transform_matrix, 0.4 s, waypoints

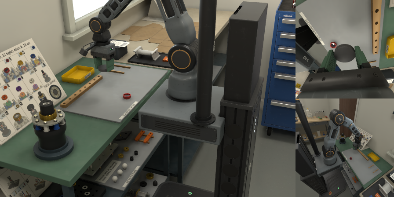R 428 -9 985, -1 1 -100, 99 -17 -1, 53. Base. Camera -353 1289 1626, 36 -80 -47, -92 -40 -3
matrix: 0.165 0.986 -0.012 0.428 0.986 -0.165 0.007 -0.009 0.005 -0.013 -1.000 0.985; gripper: 0.053
base: 0.000 0.000 0.000

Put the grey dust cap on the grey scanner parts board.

matrix: 0.502 0.865 -0.007 0.429 0.865 -0.502 0.005 -0.095 0.001 -0.009 -1.000 0.902; gripper: 0.039
